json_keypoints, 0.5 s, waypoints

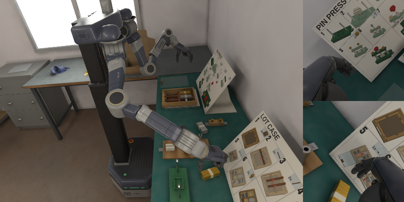R 486 -572 74, 2 1 -100, 94 33 2, 84, tips 15 -3 124, 24 96 125, 6 96 125, -10 40 66, -21 39 60. L 452 287 182, 5 -1 -100, -97 26 -5, 83, tips 15 2 124, 24 -96 126, 6 -96 125, -10 -40 66, -22 -39 60. Base. Camera 338 -1096 782, -10 82 -56, 99 5 -12
{"right": {"points": [483.8, -572.8, 194.3, 436.8, -588.9, 73.3, 534.9, -554.7, 75.3], "thumb": [14.6, -2.9, 124.3], "index": [23.9, 95.9, 125.5], "middle": [5.8, 96.1, 125.4], "ring": [-9.8, 40.2, 66.2], "little": [-21.4, 38.9, 59.7]}, "left": {"points": [446.8, 288.7, 301.9, 402.6, 300.4, 179.6, 501.7, 274.1, 184.4], "thumb": [14.7, 1.9, 124.5], "index": [23.6, -95.6, 125.7], "middle": [6.1, -95.8, 125.2], "ring": [-9.9, -40.3, 65.9], "little": [-21.6, -38.6, 59.7]}, "base": [0.0, 0.0, 0.000]}

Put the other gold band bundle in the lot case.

{"right": {"points": [483.9, -572.5, 161.9, 432.6, -590.3, 40.9, 539.2, -553.1, 42.9], "thumb": [14.6, -6.9, 124.3], "index": [23.9, 100.9, 125.5], "middle": [5.8, 100.6, 125.4], "ring": [-9.8, 40.0, 65.8], "little": [-21.0, 39.0, 59.1]}, "left": {"points": [447.1, 288.6, 301.8, 403.0, 300.2, 179.5, 502.0, 273.9, 184.3], "thumb": [14.7, 1.4, 124.4], "middle": [6.1, -96.0, 125.2], "ring": [-10.0, -40.3, 65.5], "little": [-21.3, -38.6, 59.7]}, "base": [-0.1, 0.0, 0.000]}
